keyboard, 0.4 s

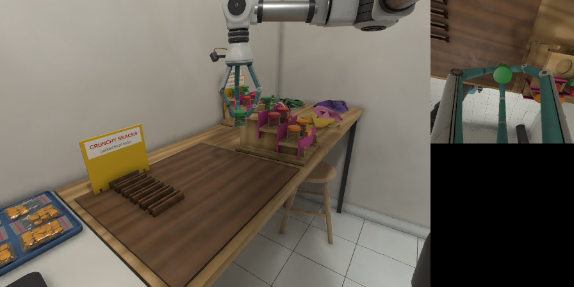R 68 175 704, 0 100 0, 84 0 53, 39, tips 0 -25 198, 23 13 199, -22 13 199. Base. Camera 370, -2 36 93, 100 6 0

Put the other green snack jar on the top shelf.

> d39 r26 w82 x15 thumb 0 -1 0 middle 0 1 0
